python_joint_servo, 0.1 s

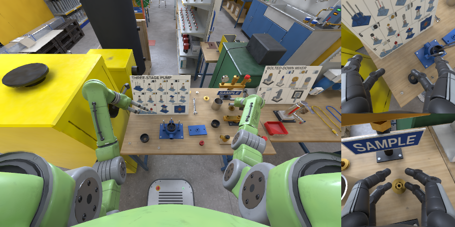R joints 32 21 39 29 35 -62 77, 692 -507 66, 64 -10 -76, -16 -99 0, 29, tips 18 -23 147, 18 23 146, -18 23 146, -18 -23 146. L joints 14 -27 85 69 72 -132 99, 527 212 232, 41 -29 -86, -57 -82 0, 126, tips 18 85 141, 18 -84 142, -18 -39 147, -18 39 147. Torso joints 778. Base. Head 0 55. Camera 105 -1 754, 57 0 -82, 0 -100 0
right.servo_j([0.562, 0.372, 0.682, 0.510, 0.617, -1.075, 1.342])
right.gripper.move(0.029)
right.move_thumb(0.018, -0.023, 0.147)
right.move_index(0.018, 0.023, 0.146)
right.move_middle(-0.018, 0.023, 0.146)
right.move_ring(-0.018, -0.023, 0.146)
left.servo_j([0.253, -0.470, 1.482, 1.200, 1.250, -2.304, 1.734])
left.gripper.move(0.126)
left.move_thumb(0.018, 0.085, 0.141)
left.move_index(0.018, -0.084, 0.142)
left.move_middle(-0.018, -0.039, 0.147)
left.move_ring(-0.018, 0.039, 0.147)
torso.move(0.778)
base.move(0.000, 0.000, 0.000)
head.move(0.001, 0.959)

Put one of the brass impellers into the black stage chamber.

right.servo_j([0.612, 0.489, 0.559, 0.454, 0.803, -1.114, 1.055])
right.move_index(0.018, 0.023, 0.147)
right.move_middle(-0.018, 0.023, 0.147)
right.move_ring(-0.018, -0.023, 0.147)
left.move_thumb(0.018, 0.086, 0.141)
left.move_index(0.018, -0.085, 0.142)
left.move_ring(-0.018, 0.039, 0.146)
